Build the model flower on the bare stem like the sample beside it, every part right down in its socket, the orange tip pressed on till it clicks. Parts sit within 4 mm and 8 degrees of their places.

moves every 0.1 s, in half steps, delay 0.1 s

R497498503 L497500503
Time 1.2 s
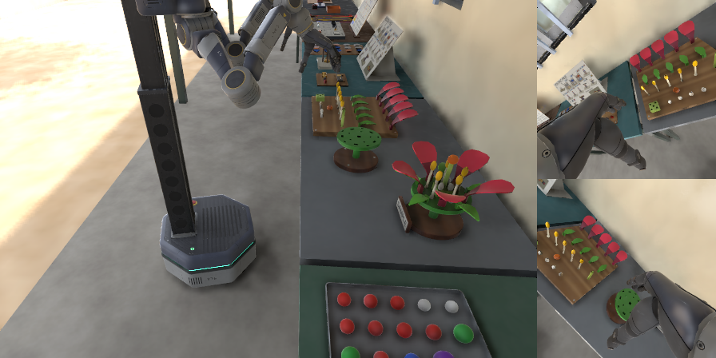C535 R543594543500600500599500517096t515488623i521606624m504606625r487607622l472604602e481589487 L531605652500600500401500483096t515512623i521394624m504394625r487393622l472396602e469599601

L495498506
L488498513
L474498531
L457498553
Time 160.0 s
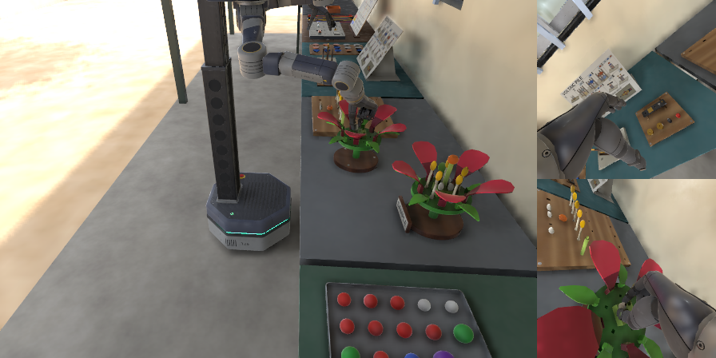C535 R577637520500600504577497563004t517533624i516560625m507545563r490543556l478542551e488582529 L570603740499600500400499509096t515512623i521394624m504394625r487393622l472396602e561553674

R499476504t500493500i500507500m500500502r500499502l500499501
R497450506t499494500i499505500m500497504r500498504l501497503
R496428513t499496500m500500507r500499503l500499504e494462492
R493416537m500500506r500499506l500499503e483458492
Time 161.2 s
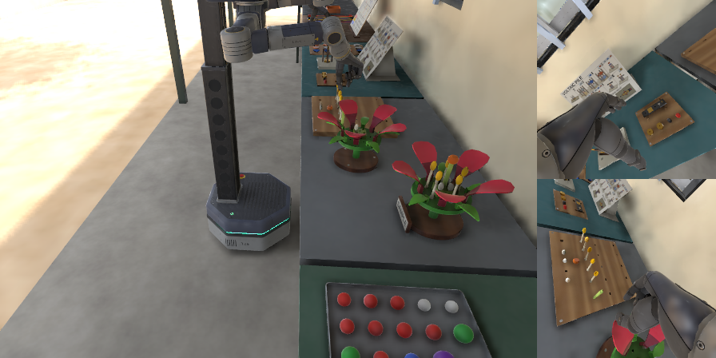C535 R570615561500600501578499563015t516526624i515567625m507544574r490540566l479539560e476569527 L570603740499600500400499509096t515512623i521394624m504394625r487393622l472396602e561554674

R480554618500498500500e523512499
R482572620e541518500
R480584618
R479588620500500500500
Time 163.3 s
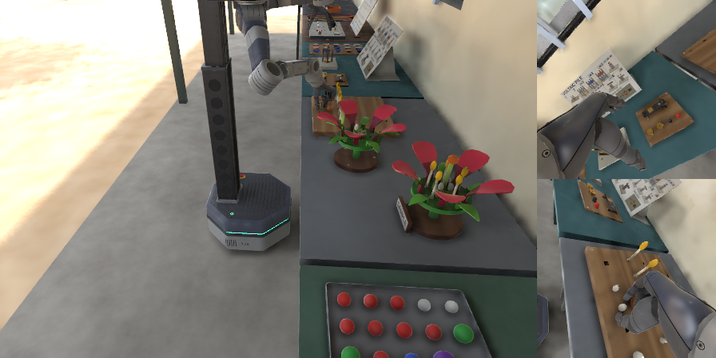C535 R561661619500600500577500564015t516526624i515567625m507544574r490540566l479539560e498599537 L570603740499600500400499509096t515512623i521394624m504394625r487393622l472396602e561553674

hold
hold
R499500499
hold
hold
R499500501
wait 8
Rt499505500i500495500
hold
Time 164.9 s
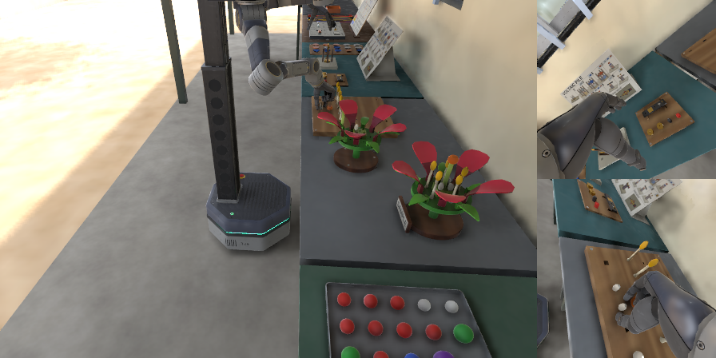C535 R561661618500600500577500564014t516526624i515567625m507544574r490540566l479539560e498599537 L570603740499600500400499509096t515512623i521394624m504394625r487393622l472396602e561553674

R499500501t500505500i501495500
Rt500505500i501495500
Rt500505500i500495500
Rt500505500i500495500
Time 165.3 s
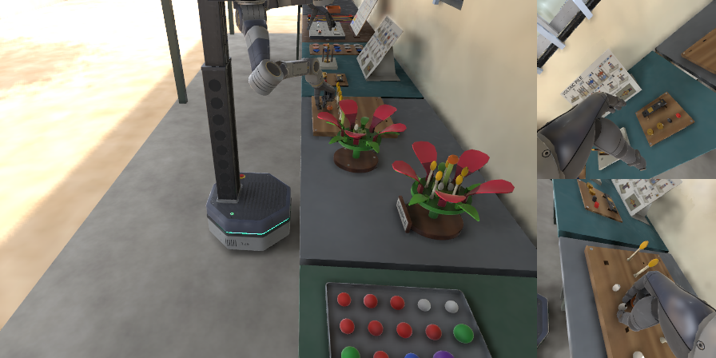C535 R561661618500600500577500564006t515532625i516561626m507544574r490540566l479539560e498599537 L570603740499600500400499509096t515512623i521394624m504394625r487393622l472396602e561553674

Rt500502499i500498499
Rt501506498i501494498m500500499r500500499l500500499
Rt501510496i502490496m500500497r500500497l500500497
Rt501512496i502489496
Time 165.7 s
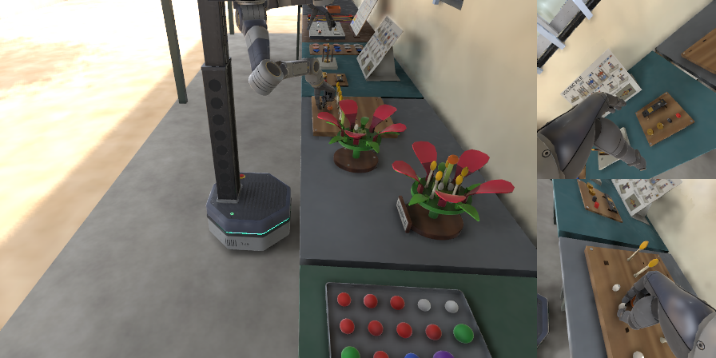C535 R561661618500600500577500564003t515534624i516559625m507544574r490540566l479539560e498599537 L570603740499600500400499509096t515512623i521394624m504394625r487393622l472396602e561553674

R497490500i502489496m500500497r500500497l501500497
R497478500m500500497r500500497l501501498
R499452499m500500497r500500497l501501498
R500428494m500500497r500500497l500500498
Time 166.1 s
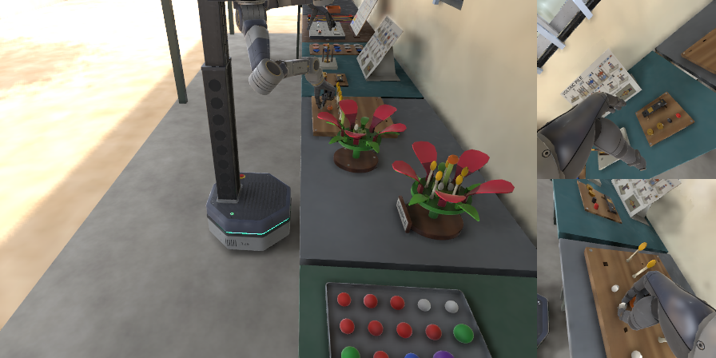C535 R561658618500600500577500564002t515535624i516558625m507544569r490540562l479540556e499597536 L570603740499600500400499509096t515512623i521394624m504394625r487393622l472396602e561553674

R503414473
R508410447m500500497r500501497l500500498
R517410414
R520410390m500500497l500501498
